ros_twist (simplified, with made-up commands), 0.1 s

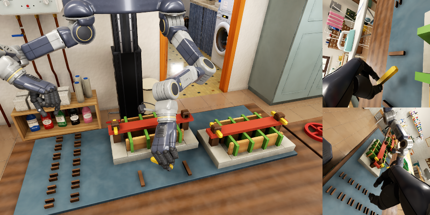R 450 -337 186, 24 2 -97, 3 100 3, 9, tips 15 30 124, 15 64 126, 6 44 74, -10 40 66, -21 40 59. L 674 15 67, 27 31 -91, -74 67 1, 0, tips 15 -36 124, 16 -58 126, 7 -44 66, -10 -40 59, -21 -40 53. Base. Camera 1119 -144 596, -80 23 -55, 28 96 1

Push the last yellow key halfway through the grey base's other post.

right_twist: {linear: {x: 0.000, y: 0.000, z: 0.000}, angular: {x: 0.00, y: 0.00, z: 0.00}}
right_gripper: {position: 0.009}
right_thumb: {thumb_x: 0.000, thumb_y: 0.000, thumb_z: 0.000}
right_index: {index_x: 0.000, index_y: 0.000, index_z: 0.000}
right_middle: {middle_x: 0.000, middle_y: 0.000, middle_z: 0.000}
right_ring: {ring_x: 0.000, ring_y: 0.000, ring_z: 0.000}
right_little: {little_x: 0.000, little_y: 0.000, little_z: 0.000}
left_twist: {linear: {x: -0.066, y: 0.087, z: 0.138}, angular: {x: 0.08, y: -0.01, z: -0.57}}
left_gripper: {position: 0.000}
left_thumb: {thumb_x: 0.000, thumb_y: 0.000, thumb_z: 0.000}
left_index: {index_x: 0.000, index_y: 0.000, index_z: 0.000}
left_middle: {middle_x: 0.000, middle_y: 0.000, middle_z: 0.000}
left_ring: {ring_x: 0.000, ring_y: 0.000, ring_z: 0.000}
left_little: {little_x: 0.000, little_y: 0.000, little_z: 0.000}
cmd_vel: {linear: {x: 0.000, y: 0.000}, angular: {z: 0.00}}
